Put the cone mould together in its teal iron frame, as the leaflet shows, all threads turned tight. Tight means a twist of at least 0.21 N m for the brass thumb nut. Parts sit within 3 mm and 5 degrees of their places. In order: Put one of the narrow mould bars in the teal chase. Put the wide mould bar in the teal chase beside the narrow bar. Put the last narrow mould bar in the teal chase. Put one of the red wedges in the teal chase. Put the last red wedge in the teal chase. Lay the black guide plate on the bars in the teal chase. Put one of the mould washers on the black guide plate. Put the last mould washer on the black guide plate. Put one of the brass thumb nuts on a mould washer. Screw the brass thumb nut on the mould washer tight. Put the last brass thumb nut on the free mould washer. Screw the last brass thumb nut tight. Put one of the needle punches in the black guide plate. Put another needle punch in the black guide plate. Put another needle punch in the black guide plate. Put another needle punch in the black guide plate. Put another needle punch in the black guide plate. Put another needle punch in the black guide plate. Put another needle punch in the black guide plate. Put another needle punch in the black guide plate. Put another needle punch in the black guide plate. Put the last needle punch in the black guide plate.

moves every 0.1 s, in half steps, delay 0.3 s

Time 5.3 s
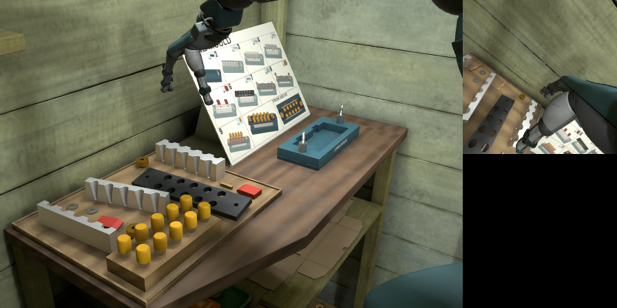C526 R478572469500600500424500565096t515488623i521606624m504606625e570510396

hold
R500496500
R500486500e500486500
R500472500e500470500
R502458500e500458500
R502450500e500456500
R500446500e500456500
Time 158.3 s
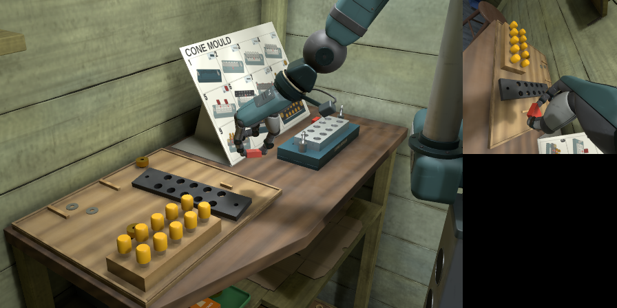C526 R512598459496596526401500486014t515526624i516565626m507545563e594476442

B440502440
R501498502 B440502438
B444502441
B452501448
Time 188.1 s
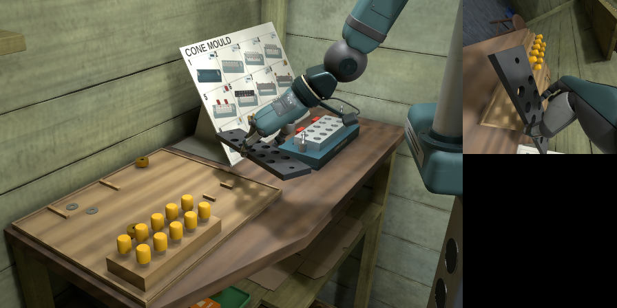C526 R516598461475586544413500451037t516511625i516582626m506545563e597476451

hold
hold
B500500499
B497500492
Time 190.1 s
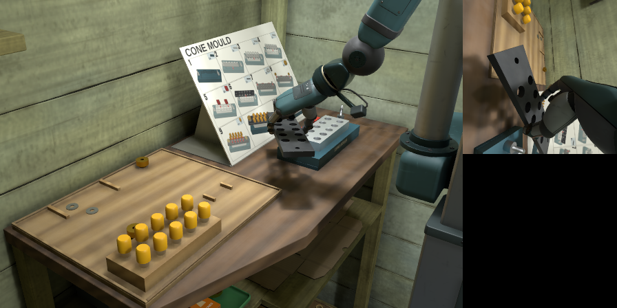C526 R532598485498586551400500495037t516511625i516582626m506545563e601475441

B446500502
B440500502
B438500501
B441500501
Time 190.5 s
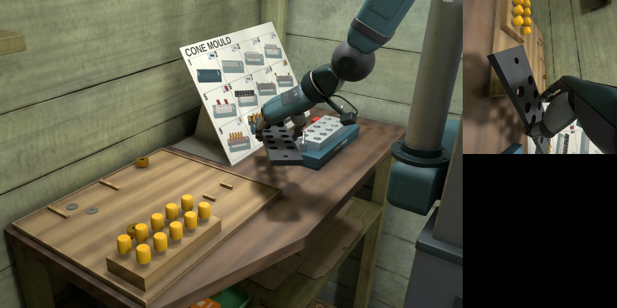C526 R523598474498586551400500494037t516511625i516582626m506545563e594475431

B448500501
R502498500 B459500500
B473500500
B487500500
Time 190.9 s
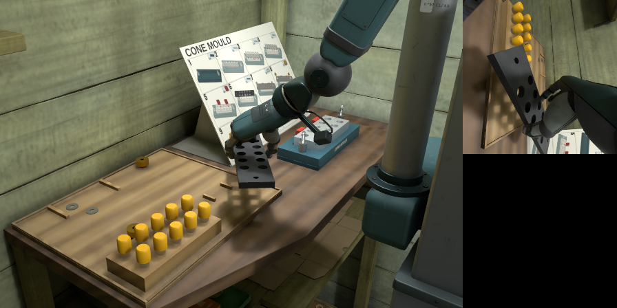C526 R508598453497586551400501494037t516511625i516582626m506545563e579475411

hold
hold
hold
hold
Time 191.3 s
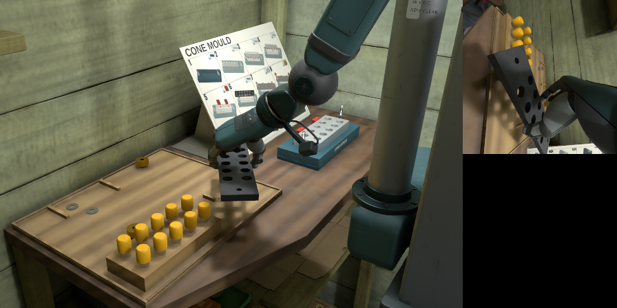C526 R502598445497586551400501494037t516511625i516582626m506545563e571475400

hold
hold
R512498517500504500500
R526498537500510500500
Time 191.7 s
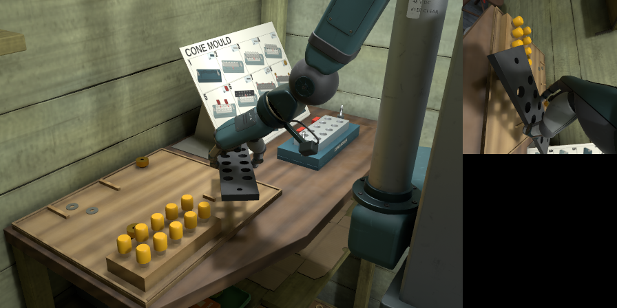C526 R503598445497586551400500494037t516511625i516582626m506545563e571475400

R543498560500516500500
R554496575502522500500
R560496584502524500500t499525496
R564498587502524500500
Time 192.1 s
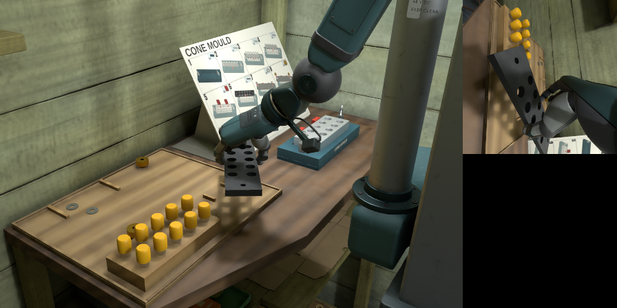C526 R506598450500586551400501499037t516511625i516582626m506545563e572475402

R565498590502524499500
R565496591502524499500
R566496592502524499500
R565496590502522499500
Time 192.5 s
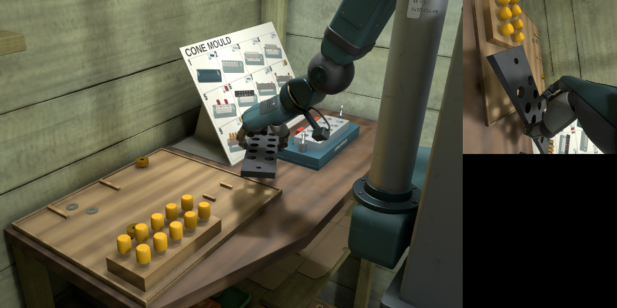C526 R518598467508586551401500516037t515511625i516582626m506545563e575475407

R565498590502522499500
R566496592502522500500
R567496590502522500500
R567496590502520499500
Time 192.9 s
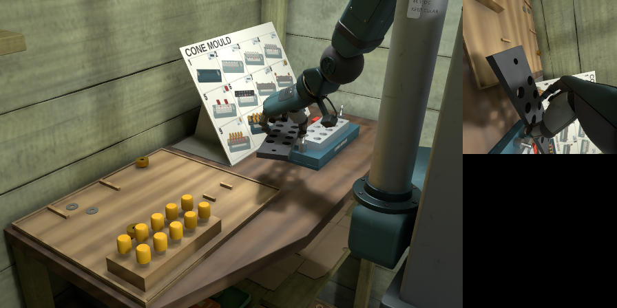C526 R531598485517585549405501532037t515511625i516582626m506545563e579477414

R567496590502520499500
R565496590502518499500t501525496
R562496585502516499500
R558496577502516499500
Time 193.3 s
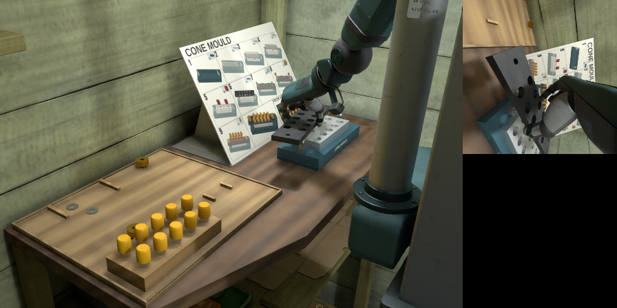C526 R544598504525585546411501546037t515511625i516582626m506545563e582480422

R547496561502512500500
R533496541502508500500
R518496521
hold
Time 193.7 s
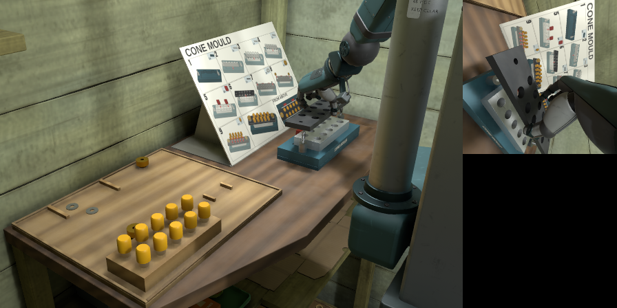C526 R556598521530585544417501556037t515511625i516582626m506545563e585484430

hold
hold
R502506499
R504516499500502502500t502525496
R502518499
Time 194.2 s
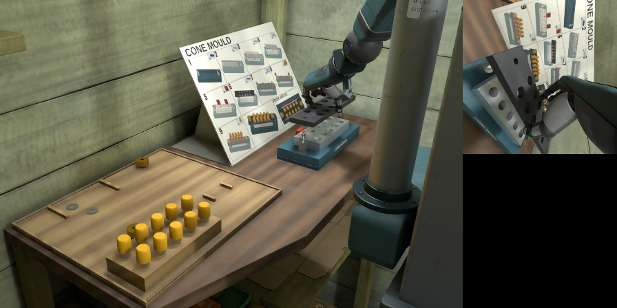C526 R559598524531584543418501558037t515511625i516582626m506545563e587485432

R500510498
R500506498
R500504498
R500506500
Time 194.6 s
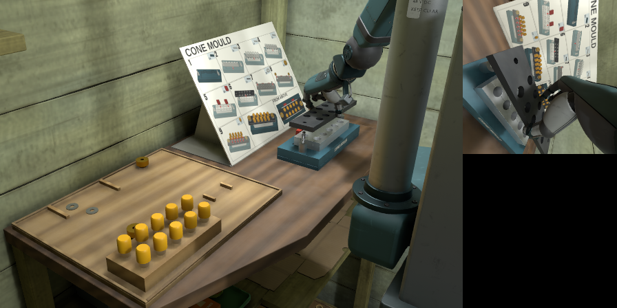C526 R559601524531585543419500559037t516511625i516582626m506545563e586487434

R500504500
R500504498
R500504498
R500506498
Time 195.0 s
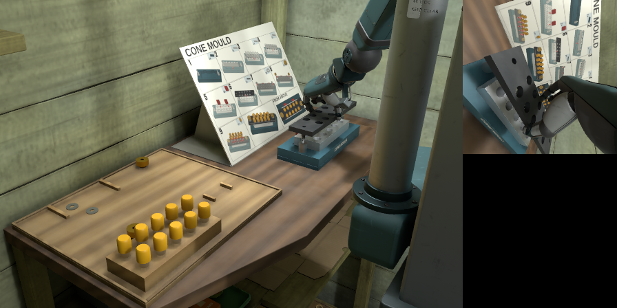C526 R559603524531585543419500559037t516511625i516582626m506545563e586488435

R502504500
hold
hold
R500498500
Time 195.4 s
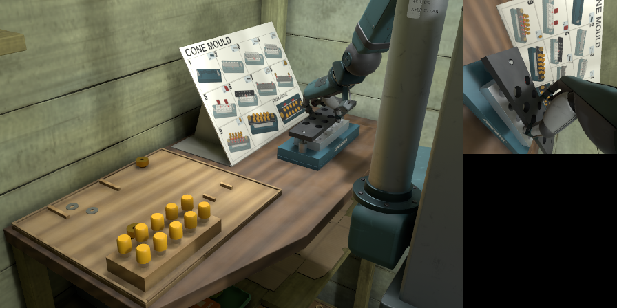C526 R559605524531585543419500559037t516511625i516582626m506545563e586488436

R498498500
hold
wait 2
R500498498
R500500498
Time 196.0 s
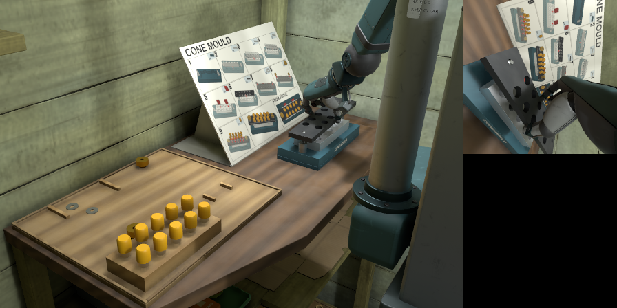C526 R559605524531585543419500559037t516511625i516582626m506545563e586489436

hold
R500500500
R500500500
hold
